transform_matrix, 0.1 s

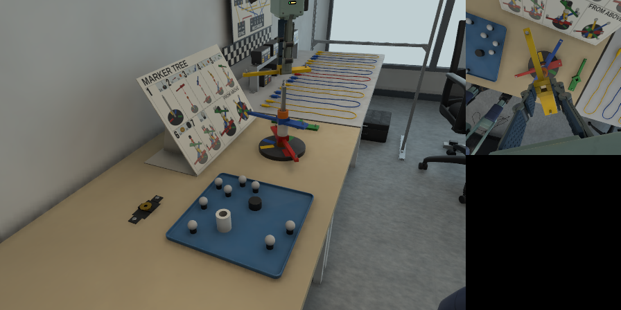R 601 -267 265, 0 0 -100, 71 -71 0, 32. Base. Camera 188 477 491, 54 -66 -51, -79 -61 -5
matrix: 0.707 0.708 0.001 0.601 0.708 -0.707 0.004 -0.267 0.003 -0.002 -1.000 0.265; gripper: 0.032
base: 0.000 0.000 0.000

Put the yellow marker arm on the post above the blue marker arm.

matrix: 0.702 0.713 0.001 0.601 0.713 -0.701 -0.004 -0.267 -0.002 0.003 -1.000 0.257; gripper: 0.021
